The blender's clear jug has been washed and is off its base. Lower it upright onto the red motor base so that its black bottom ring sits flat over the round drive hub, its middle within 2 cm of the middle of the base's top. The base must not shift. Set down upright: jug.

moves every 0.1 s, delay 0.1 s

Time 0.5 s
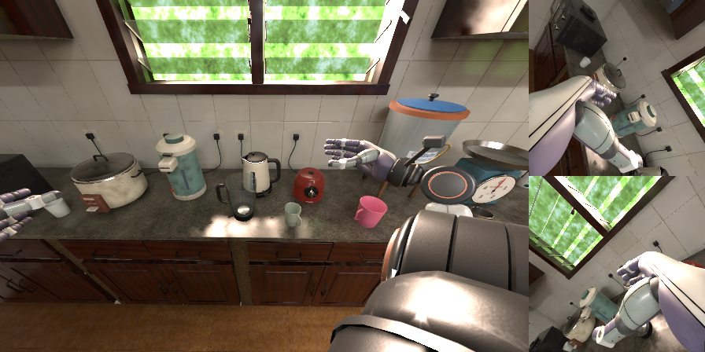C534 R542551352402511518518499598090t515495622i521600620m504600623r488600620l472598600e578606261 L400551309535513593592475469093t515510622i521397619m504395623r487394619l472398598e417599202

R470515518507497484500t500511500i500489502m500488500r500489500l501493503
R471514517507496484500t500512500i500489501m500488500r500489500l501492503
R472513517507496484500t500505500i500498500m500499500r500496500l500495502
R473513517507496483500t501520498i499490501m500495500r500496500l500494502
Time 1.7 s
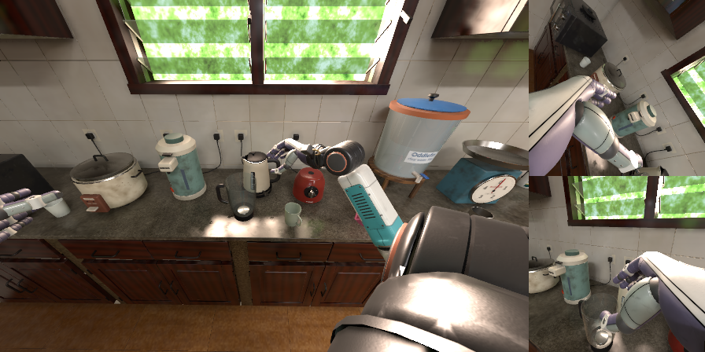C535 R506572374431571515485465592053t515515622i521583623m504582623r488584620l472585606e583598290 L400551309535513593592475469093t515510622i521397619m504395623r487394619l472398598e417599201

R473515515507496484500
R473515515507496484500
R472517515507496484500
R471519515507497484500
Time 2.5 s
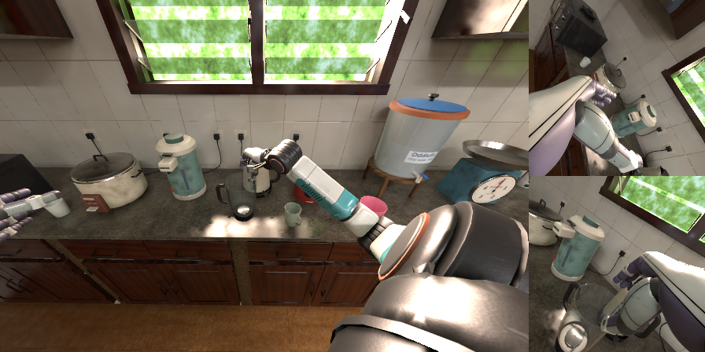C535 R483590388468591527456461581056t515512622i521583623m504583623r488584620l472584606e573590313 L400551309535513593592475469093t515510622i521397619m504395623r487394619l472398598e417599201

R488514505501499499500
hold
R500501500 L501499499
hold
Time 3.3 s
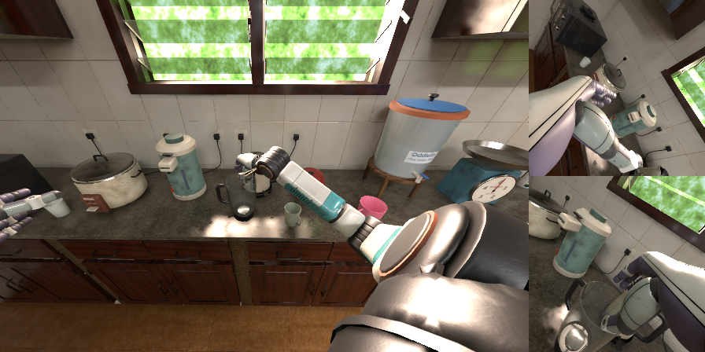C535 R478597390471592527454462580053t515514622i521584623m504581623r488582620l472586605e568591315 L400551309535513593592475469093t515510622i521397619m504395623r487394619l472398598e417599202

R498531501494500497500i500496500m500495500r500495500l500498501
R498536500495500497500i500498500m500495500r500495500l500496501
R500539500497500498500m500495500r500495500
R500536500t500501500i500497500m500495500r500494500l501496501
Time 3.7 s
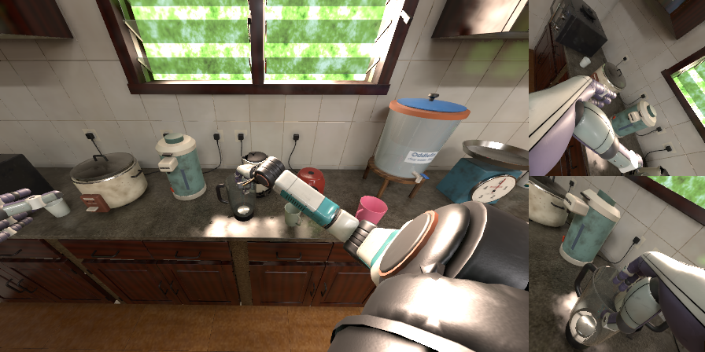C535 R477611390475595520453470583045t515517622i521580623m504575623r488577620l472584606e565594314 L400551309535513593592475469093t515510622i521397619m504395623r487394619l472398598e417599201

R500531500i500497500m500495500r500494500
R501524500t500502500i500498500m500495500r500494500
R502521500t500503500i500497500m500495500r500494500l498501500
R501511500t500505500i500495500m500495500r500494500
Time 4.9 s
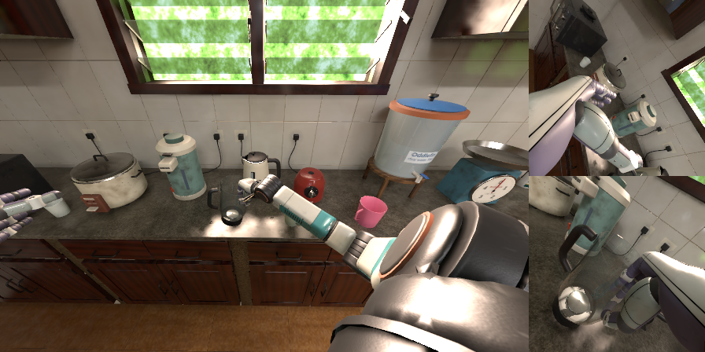C534 R477626390476595520453470583026t514518622i521562623m504557623r488555620l473585605e564598309 L400551309535513593592475469093t515510622i521397619m504395623r487394619l472398598e417599202

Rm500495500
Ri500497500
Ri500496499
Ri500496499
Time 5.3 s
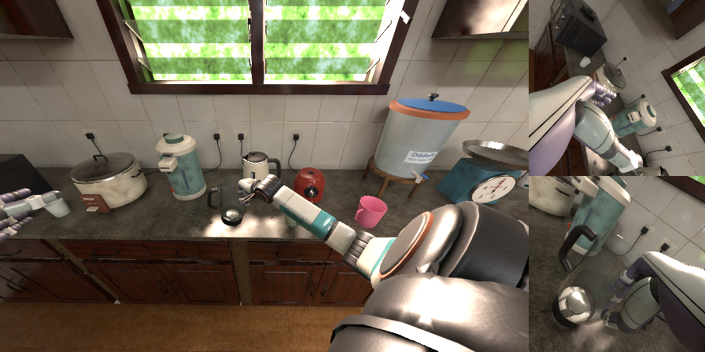C534 R477626390476595520453470583021t514518623i521558622m504551623r488552620l473585605e564598309 L400551309535513593592475469093t515510622i521397619m504395623r487394619l472398598e417599202

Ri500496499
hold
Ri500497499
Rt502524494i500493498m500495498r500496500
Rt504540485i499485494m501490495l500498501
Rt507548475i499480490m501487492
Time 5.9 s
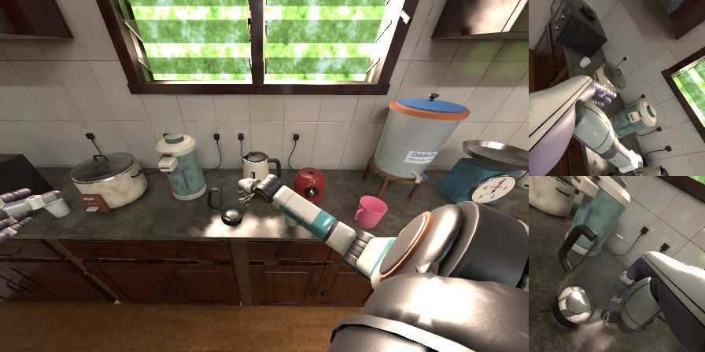C534 R477626390476595520453470583016t515520622i521551620m504550623r488552620l473585605e564598309 L400551309535513593592475469093t515510622i521397619m504395623r487394619l472398598e417599202

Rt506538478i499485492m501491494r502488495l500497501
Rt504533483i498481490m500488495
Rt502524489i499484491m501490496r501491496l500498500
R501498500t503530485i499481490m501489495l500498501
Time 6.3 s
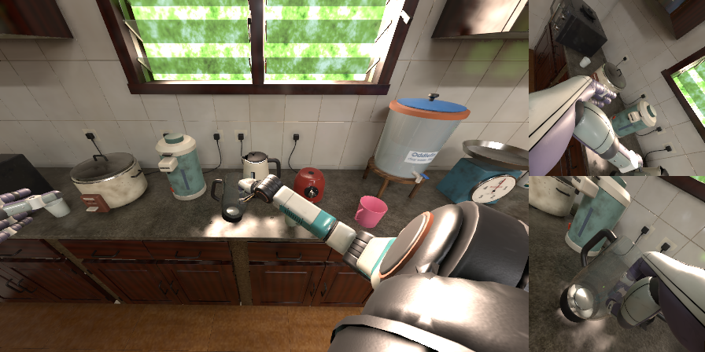C535 R477626390475595520453470583000t516535619i520548619m504546621r488551621l473583606e564598309 L400551309535513593592475469093t515510622i521397619m504395623r487394619l472398598e417599201

R501493501t504535480i498480488m501489493r501494497
R501486501t504537478i498480488r502493497l499501500
R500477500t505539477i497476486m501488493l500499500
R500472499i497475485m501489493r501495498l500498500
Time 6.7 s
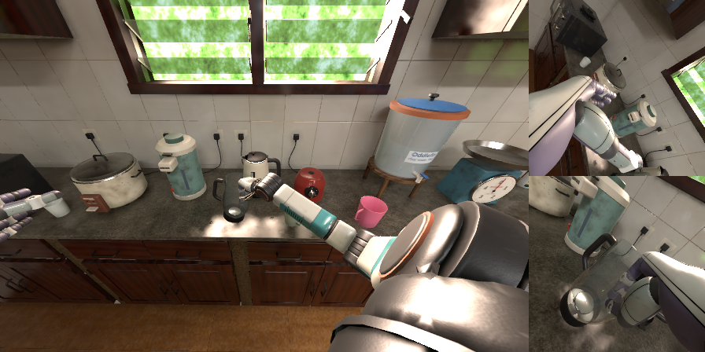C535 R478624390476595519453471583000t516534620i521548619m505544621r487549620l473581607e565597309 L400551309535513593592475469093t515510622i521397619m504395623r487394619l472398598e417599201

R499468499t505541476m501490494r500498499
R500469499i497476485l500501500
R500474499t504541475l500489501
R501480499
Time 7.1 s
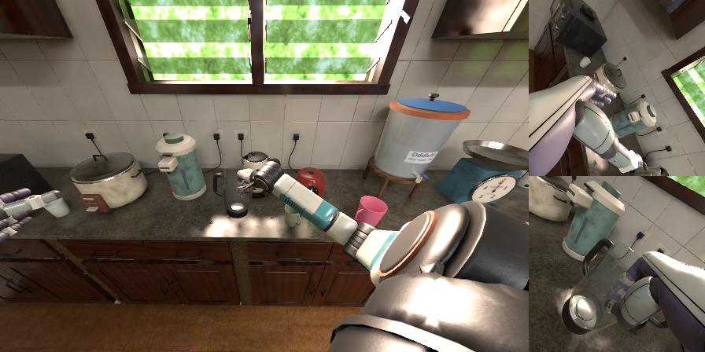C535 R477613390476595519453472583000t516534621i521548619m504543621r487548619l473580607e565594313 L400551309535513593592475469093t515510622i521397619m504395623r487394619l472398598e417599201

R501489499l500496501
R500494500502500502500i497475484m501489493r501498499l500495500
hold
Rl500498500
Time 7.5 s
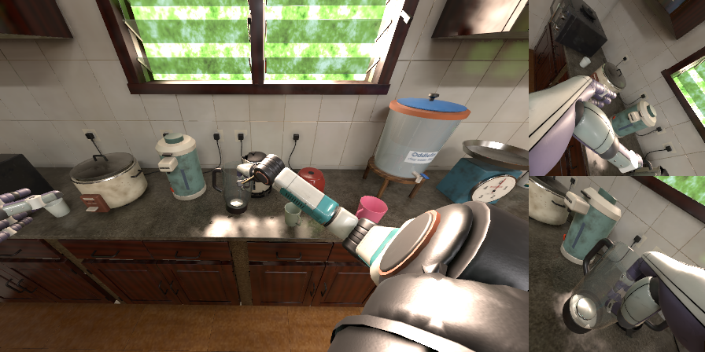C535 R477608390476595519453471583000t516534621i521548619m504544621r487548619l472572608e565593314 L400551309535513593592475469093t515510622i521397619m504395623r487394619l472398598e417599201

Rr500499499l500497500
hold
R501496498
Rr500499500l501497500
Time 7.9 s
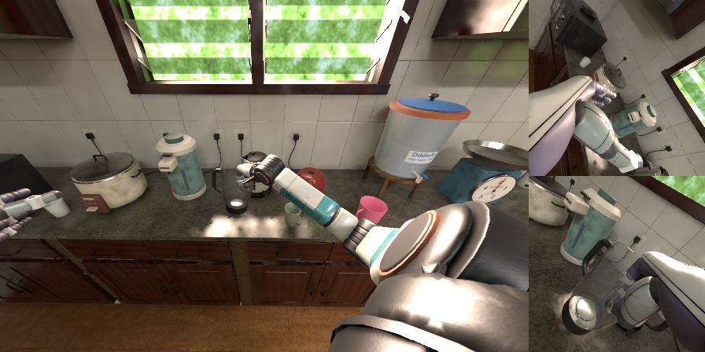C535 R477608390476595519453471583000t516534621i521548619m505544621r487549619l472567608e565593314 L400551309535513593592475469093t515510622i521397619m504395623r487394619l472398598e417599201

hold
hold
R503490499
R508484499t504540475i497474484m501488492l500498500
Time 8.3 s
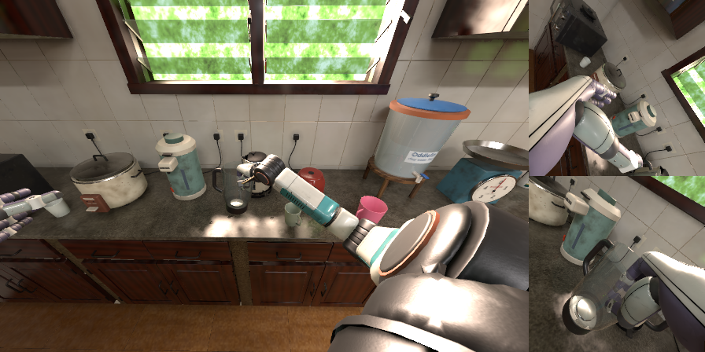C535 R478608390476595519453471583000t516534621i521548619m505544621r487549620l473565608e565593314 L400551309535513593592475469093t515510622i521397619m504395623r487394619l472398598e417599201

R515480498
R523479497
R531477497502502501500
R537476496502504500500
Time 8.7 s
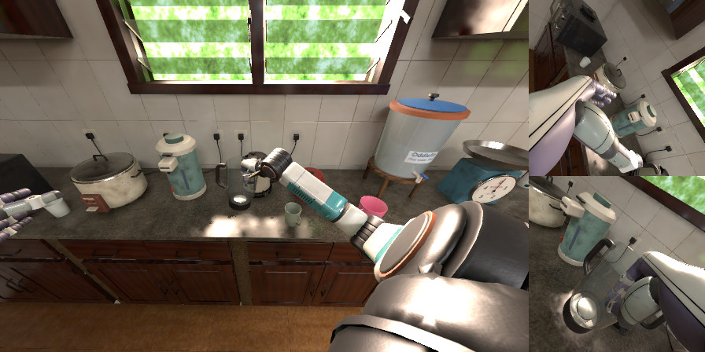C535 R484601390475595520453471583000t516534621i521548619m505544621r487549620l473564608e571590315 L400551309535513593592475469093t515510622i521397619m504395623r487394619l472398598e417599201

R542475496502507499500i497474483l500498500
R545475496502508498500
R547475498503509498500
R547476501503510497500t503541475r500501500l500498500
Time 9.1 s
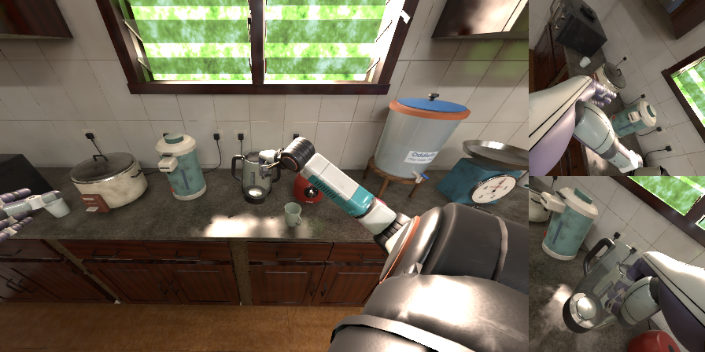C535 R501592389479595523460470587000t516534621i521548619m505544621r487549620l472563608e583585311 L400551309535513593592475469093t515510622i521397619m504395623r487394619l472398598e417599201

R547477507502511497500t503540475i497474484m501489493r502494497
R546478512502511497500
R545480518503511497500r501495498l501497500
R543482524503512496500
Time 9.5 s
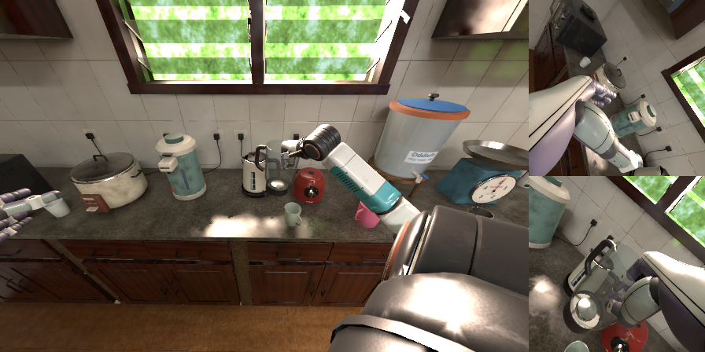C535 R522583392488595527472470591000t516534621i521548619m505543621r488547619l472562608e590582307 L400551309535513593592475469093t515510622i521397619m504395623r487394619l472398598e417599201

R540485530503512496500
R537486534503511497500
R534488536503510497500
R532490537503509497500i497474483l499498500
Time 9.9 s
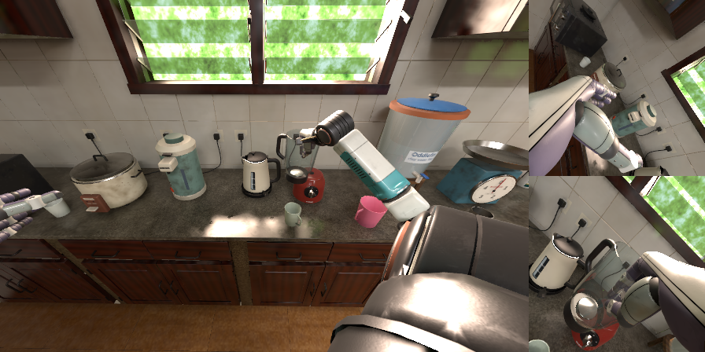C535 R540577405498595530486470594000t516534621i521548619m505543621r488547619l473560608e591577311 L400551309535513593592475469093t515510622i521397619m504395623r487394619l472398598e417599201

R529494535503507497500
R526497531504506498500
R522502524503504499500e501490507
R518505518e501493504
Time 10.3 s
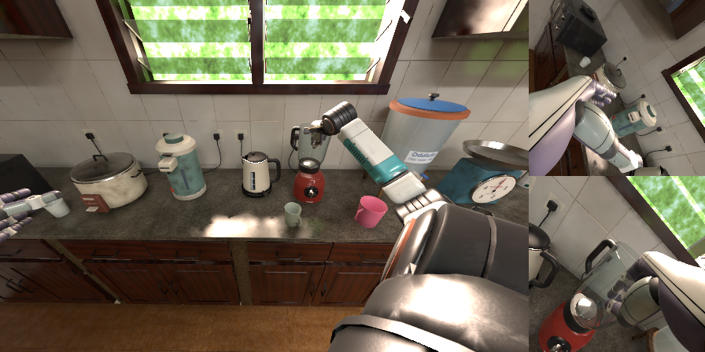C535 R553576421505595531496469595000t516534621i521548619m505543621r488546619l472560608e590571317 L400551309535513593592475469093t515510622i521397619m504395623r487394619l472398598e417599201

R512508511
R507508505
R503504501
R501498499503500499500
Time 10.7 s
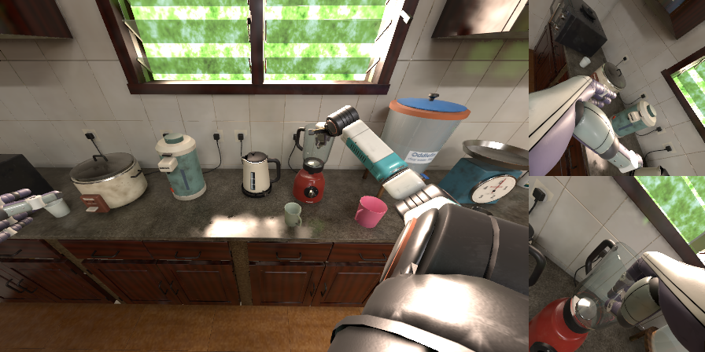C535 R559580427505595531497469595000t516534621i521548619m505543621r488546619l472559608e590570318 L400551309535513593592475469093t515510622i521397619m504395623r487394619l472398598e417599201

hold
Rt502541475r500498499l500499500
R500497499
R500499499501500500500
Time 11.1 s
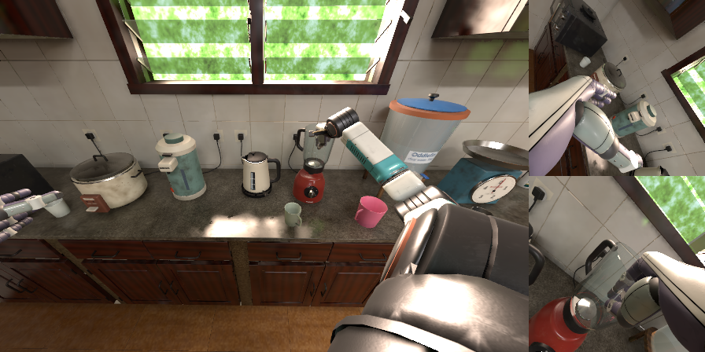C535 R559581427506594532497468595000t516534621i521548619m505543621r488546619l472559608e590570317 L400551309535513593592475469093t515510622i521397619m504395623r487394619l472398598e417599201

R501501500499500500500
R501501501499500500500
R501501501499500500500
R501502500499500500500
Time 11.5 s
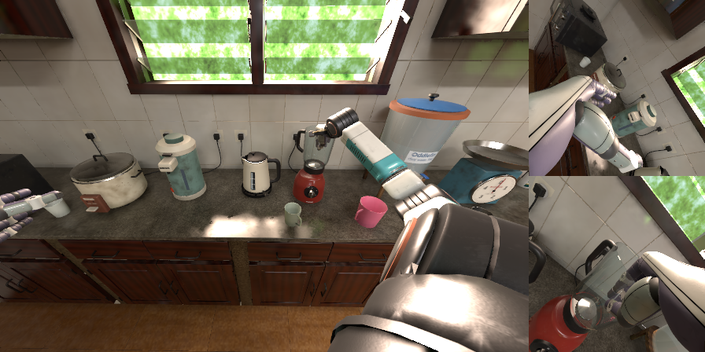C535 R559582427506595530497470595000t516534621i521548619m505543621r487547619l472559608e590569318 L400551309535513593592475469093t515510622i521397619m504395623r487394619l472398598e417599201

R501501500499500500500
R501501500499500500500
R501502500
R501502500501500500500
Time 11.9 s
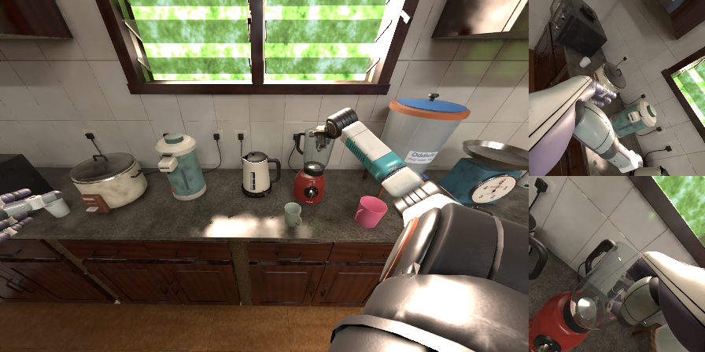C535 R560584428506596526497474597000t516534621i521548619m505543621r487547619l472559608e590568319 L400551309535513593592475469093t515510622i521397619m504395623r487394619l472398598e417599201

R501502500t501541475i497473483
R501502500
R500502500
R500501499
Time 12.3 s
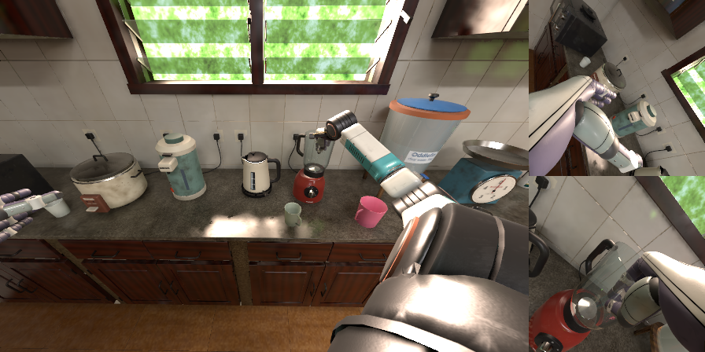C535 R560587428506597525497475597000t516534621i521548619m505543621r487547619l472559608e590569319 L400551309535513593592475469093t515510622i521397619m504395623r487394619l472398598e417599201

R500501498
R500500499
R500499499501500500500
hold
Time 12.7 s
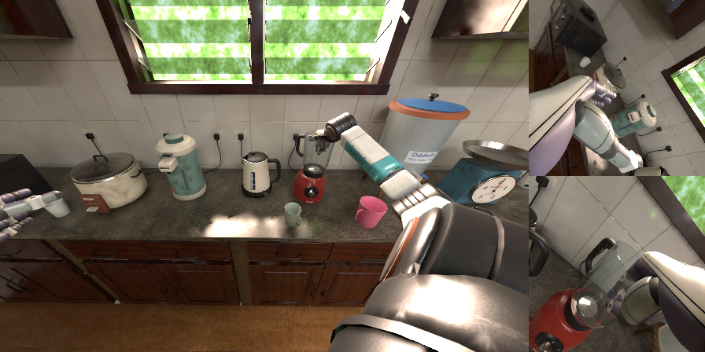C535 R560588428506596526497474597000t516534621i521548619m505543621r487547619l472559608e589570319 L400551309535513593592475469093t515510622i521397619m504395623r487394619l472398598e417599201

hold
R500501499499500500500t501533483i498479488m501492495r501498499
R499501498t499512496i499493497m500497498r500499500
Rt500499500i500501500m500501500r500501500l500501500
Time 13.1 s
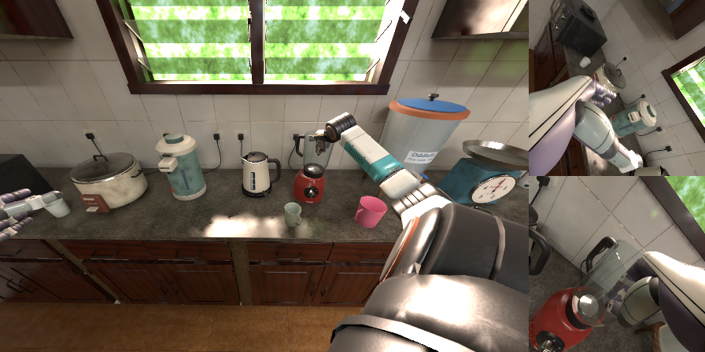C535 R560589428506597524497476597000t516534621i521548619m504544621r488547619l473559608e589569319 L400551309535513593592475469093t515510622i521397619m504395623r487394619l472398598e417599201

hold
R500500499r500501500l500502500
Rt500500499i500501500m500501499r500501500l500502500
Rt500498500i500502501m500503500r500505501l500505500
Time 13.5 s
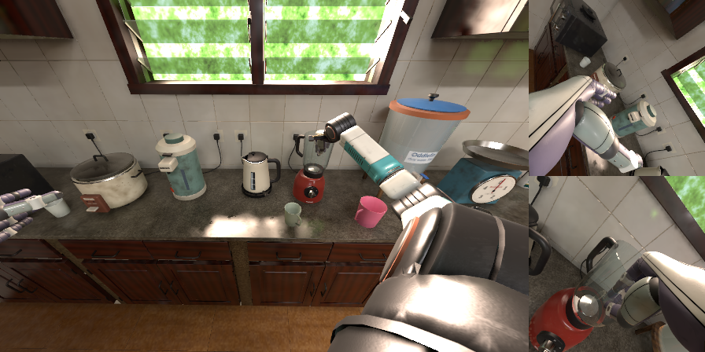C535 R560589428506597525497475597001t516531621i521549619m504545622r487548619l473560608e589569319 L400551309535513593592475469093t515510622i521397619m504395623r487394619l472398598e417599201

Rt499495500i500509503m500510501r500506499l500506500
Rt499492500i500515503m500519502r500514500l501504500
R500498500t499492501i500516503m500519501r500514500l500509500
R500491500t500491501i500514501r500516500l500510500
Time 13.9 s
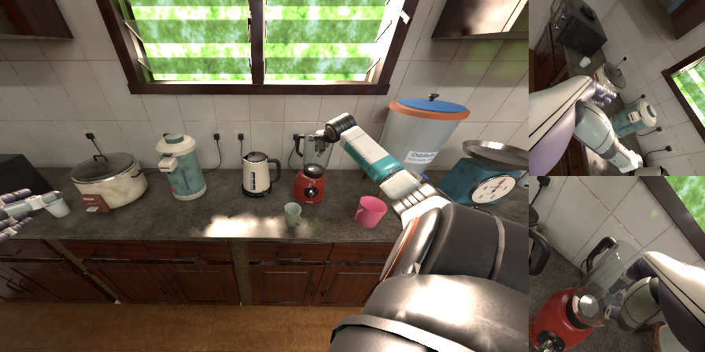C535 R560589428506597525497475597019t515526621i521560622m504558623r487558619l473566608e589570319 L400551309535513593592475469093t515510622i521397619m504395623r487394619l472398598e417599201

R500480499t500491501i500512500m500513500l500512499
R500469499t500490500i500511499m500512500r500511500l500510499
R501461498t500489500i500511499m500514500r500513500l500511498
R501459491t500488500i500511500m500512500r500514500l499511497
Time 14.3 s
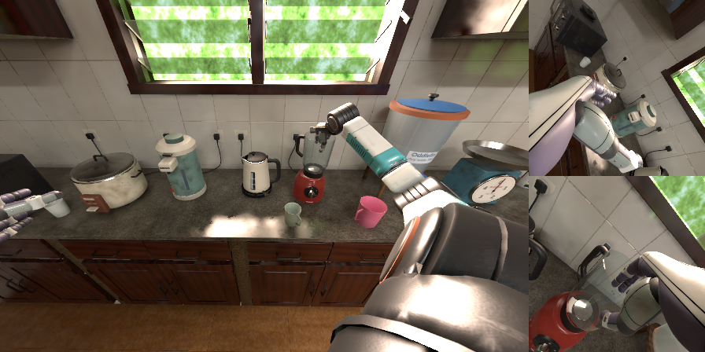C535 R560579428506597525497475597045t515515622i521575623m504575623r487573619l473579607e590566321 L400551309535513593592475469093t515510622i521397619m504395623r487394619l472398598e417599201

R500462480501500500500t500488500i500512500m500512500r500514500l499511497
R500474466503500500500t500491500i500509500m500509500r500510500l500508497
R501486456505500500500t500495500l500504499
R502494453506500500500t500499500l500501500
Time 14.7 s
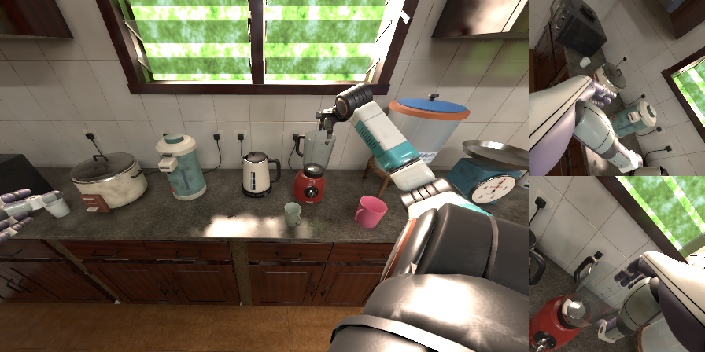C535 R560565417505596528497472596072t515502622i521589623m504588623r487589619l472591603e592566319 L400551309535513593592475469093t515510622i521397619m504395623r487394619l472398598e417599201

R502495456506500500500t500501500i500501500l500499500
R502496464504500500500t500502500
R501498473502500500500t500503500e503513483
R501500485501500500500l500499500e503506490
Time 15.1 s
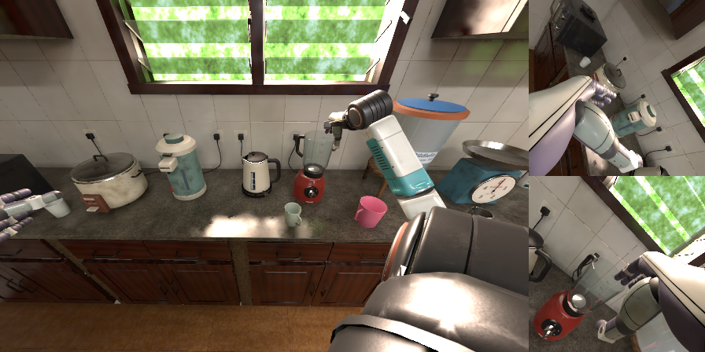C534 R561563400505593536497464593072t515503622i521590623m504590623r487590619l472591603e593578308 L400551309535513593592475469093t515510622i521397619m504395623r487394619l472398598e417599202

Rl500500501
hold
hold
hold
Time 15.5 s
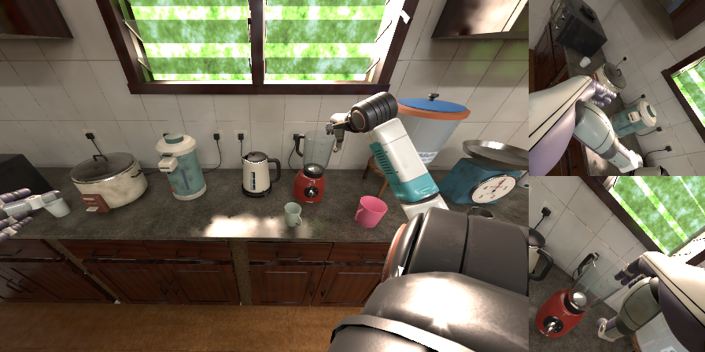C535 R561563398505593537497463593070t515505622i521590623m504590623r487590619l472591604e594580305 L400551309535513593592475469093t515510622i521397619m504395623r487394619l472398598e417599201

hold
hold
R499500500
hold
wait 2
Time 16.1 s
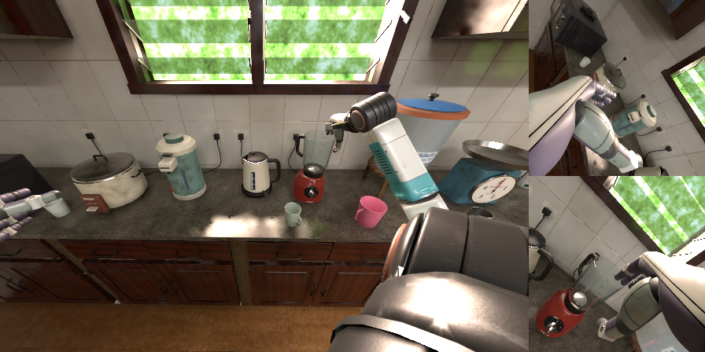C535 R561563398505593536497464593070t515505622i521590623m504590623r487590619l472590604e594580305 L400551309535513593592475469093t515510622i521397619m504395623r487394619l472398598e417599202

hold
hold
hold
hold
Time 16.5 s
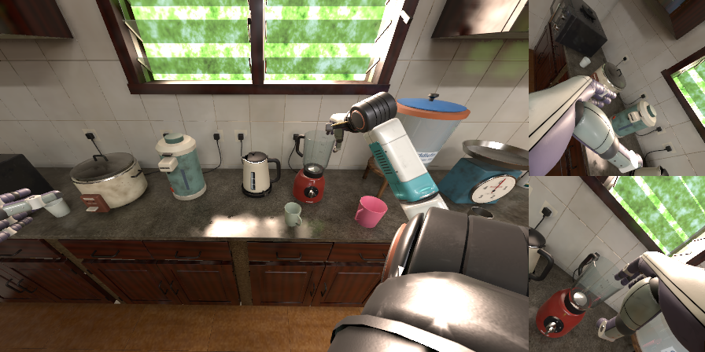C535 R561563398505593537497464593070t515505622i521590623m504590623r487590619l472590604e594580305 L400551309535513593592475469093t515510622i521397619m504395623r487394619l472398598e417599202

hold
hold
hold
hold
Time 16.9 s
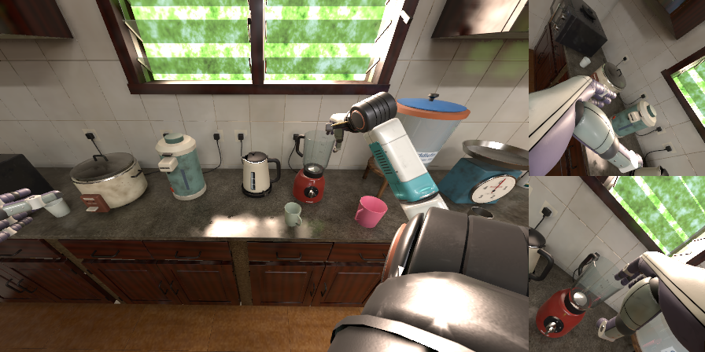C535 R561563398505593537497464593070t515505622i521590623m504590623r487590619l472590604e594580305 L400551309535513593592475469093t515510622i521397619m504395623r487394619l472398598e417599202

done
